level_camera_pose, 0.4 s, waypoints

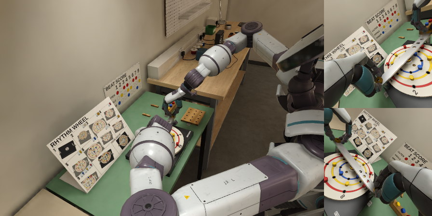R 36 780 996, 1 100 1, -100 0 9, 6, tips 20 49 150, 33 71 152, 10 79 154. L -105 789 731, -1 100 0, 73 1 -69, 16, tips 19 -41 152, 34 -80 155, 8 -75 154. Base. Camera 923, -2 60 80, 100 4 0
R509695499501600501400500509006t500500500i500500500m500500500 L474697433499600500573501431016t500500500i500500500m500500500 B500500500

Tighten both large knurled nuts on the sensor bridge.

R509696499501600500433500575013t502495502i500505501m499497499 L474697433499600500572501431001t501475491i498520493m500512495
